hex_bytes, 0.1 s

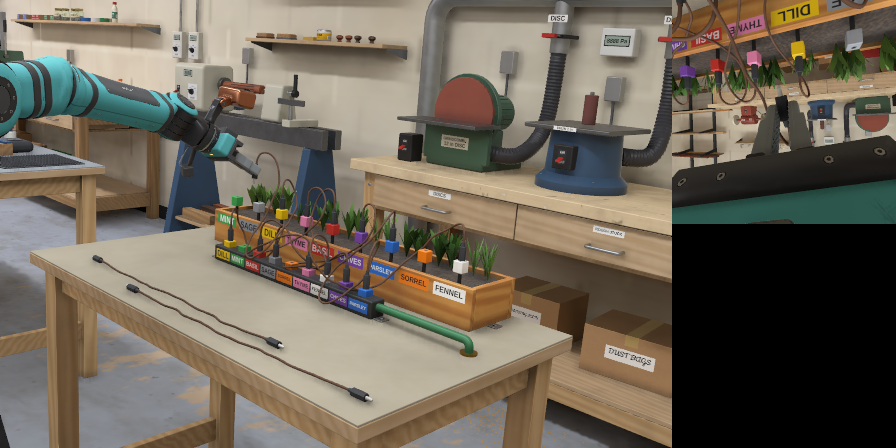R -176 275 1756, 74 53 41, -56 15 82, 12. Camera 505, 1 22 98, 100 -6 0

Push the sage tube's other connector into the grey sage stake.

7F092982A83079D87CFED
